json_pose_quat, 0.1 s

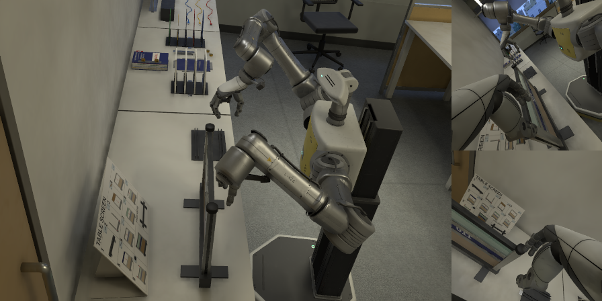R 455 23 429, -7 -4 -100, 99 9 -7, 50, tips 13 17 134, 26 84 136, 7 84 135, -11 44 70. L 429 446 430, 0 -5 -100, -13 99 -5, 50, tips 13 -18 134, 26 -84 135, 7 -84 136, -11 -43 70. Base. Camera 468 1396 1317, -1 -79 -61, -99 -5 9
{"right": {"position": [0.455, 0.023, 0.429], "rotation": [0.011, -0.672, -0.739, 0.037], "gripper": 0.050, "thumb": [0.013, 0.017, 0.134], "index": [0.026, 0.084, 0.136], "middle": [0.007, 0.084, 0.135], "ring": [-0.011, 0.044, 0.070]}, "left": {"position": [0.429, 0.446, 0.430], "rotation": [0.002, 0.065, -0.998, 0.026], "gripper": 0.050, "thumb": [0.013, -0.018, 0.134], "index": [0.026, -0.084, 0.135], "middle": [0.007, -0.084, 0.136], "ring": [-0.011, -0.043, 0.070]}, "base": [0.000, 0.000, 0.000]}

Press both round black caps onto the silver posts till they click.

{"right": {"position": [0.423, 0.019, 0.437], "rotation": [0.012, -0.672, -0.739, 0.040], "thumb": [0.013, 0.018, 0.134], "index": [0.026, 0.083, 0.136], "ring": [-0.011, 0.043, 0.071]}, "left": {"position": [0.387, 0.441, 0.438], "rotation": [0.004, 0.065, -0.997, 0.027], "thumb": [0.013, -0.017, 0.133], "ring": [-0.011, -0.043, 0.071]}}
